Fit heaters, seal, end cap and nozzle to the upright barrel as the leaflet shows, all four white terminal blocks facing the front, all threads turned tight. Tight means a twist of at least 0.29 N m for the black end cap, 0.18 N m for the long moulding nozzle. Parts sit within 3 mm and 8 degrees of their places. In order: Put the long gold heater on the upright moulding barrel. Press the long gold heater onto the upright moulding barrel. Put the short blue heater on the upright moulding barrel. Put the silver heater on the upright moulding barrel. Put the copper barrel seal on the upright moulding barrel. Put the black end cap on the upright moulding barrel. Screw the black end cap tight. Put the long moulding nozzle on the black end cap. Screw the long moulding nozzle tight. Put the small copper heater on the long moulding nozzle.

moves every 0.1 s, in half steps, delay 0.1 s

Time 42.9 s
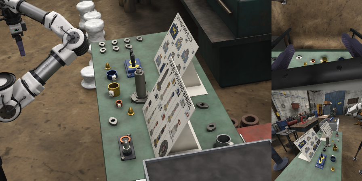C533 R354710665501600500463500593110e425684619

hold
R512508504499508502500
R527520509499520506500
R550536517496536512500
R567548523496550516500
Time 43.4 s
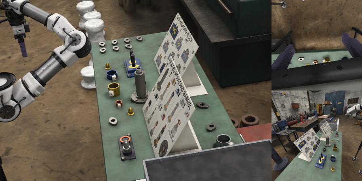C533 R357713666498600500472500596110e427686618

R578556527497558519500
R584560529502562519500
R585560532503562520500
R586560535503562520500
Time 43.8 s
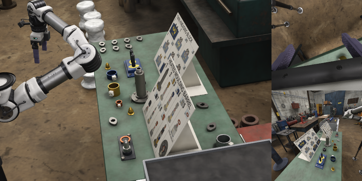C533 R374725672484599503514500599110e436696606

R586558535506562519500
R588558534510564516500
R586558533512562515500
R586558535513560514462
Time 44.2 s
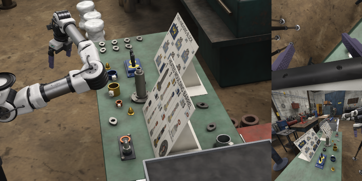C533 R392738679475595517557500582110e442707592

R586556535513560514500
R586554535514558512500
R585552532516556508500
R583550531515556506500
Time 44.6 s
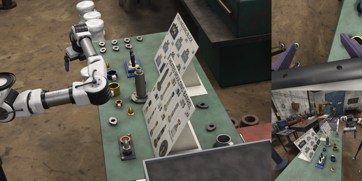C533 R410750686477590536586501552097e445717580

R581550530515554506500
R581550530516554504500e500538473
R582552529517554502500
R579552529518554500500
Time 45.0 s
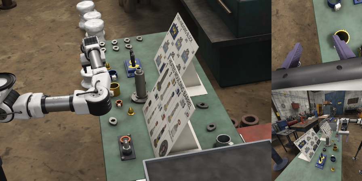C533 R427761692492585552599501514072e445724573

R577552526517552497500
R571556523515548497500
R556552518513542496500
R534546513511532497500e495542504
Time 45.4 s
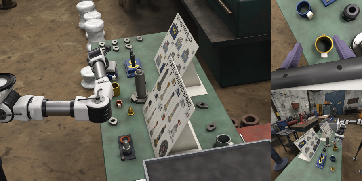C533 R444773698515577561597500475072e444733571

R517530506506518496500
hold
hold
R500498500500500500500
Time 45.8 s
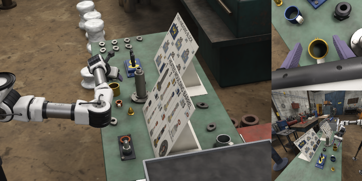C533 R446777699521575562595500468072e444737572

hold
R497512501
R496534500
R494550499
R498556499
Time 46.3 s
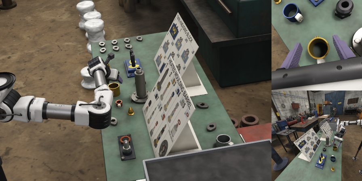C533 R445782699521575562595500468072e443739572

R500548500
R500538500
R500520500500502500500
R500510500
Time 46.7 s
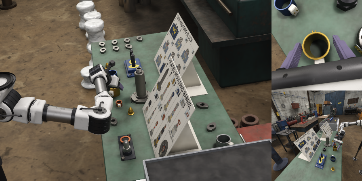C533 R445791699521575562595500468072e442745572

R500502500
R500500500500500500460
R500498500500500500460
R500500500500500500460
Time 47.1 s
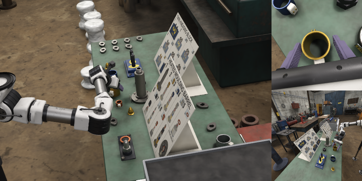C533 R445791699521575562594500467069e442745572

R500500500500500500460
R500500500500500500460
R500500500500500500490
R500500500500500500490
R500500500500500500490
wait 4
R500478500
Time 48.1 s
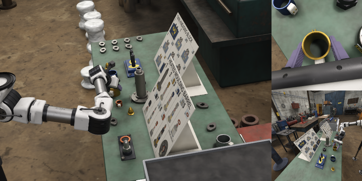C533 R445791699522575562594500467056e442745572

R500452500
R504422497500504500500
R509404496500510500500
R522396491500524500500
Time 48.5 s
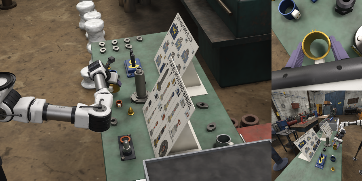C533 R446780698523575562594500465056e444738572

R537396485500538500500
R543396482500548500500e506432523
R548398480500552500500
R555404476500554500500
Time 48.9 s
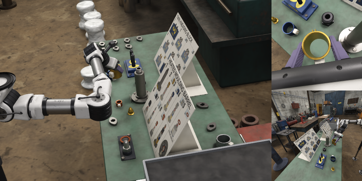C533 R452761696536576554583500444056e445728575

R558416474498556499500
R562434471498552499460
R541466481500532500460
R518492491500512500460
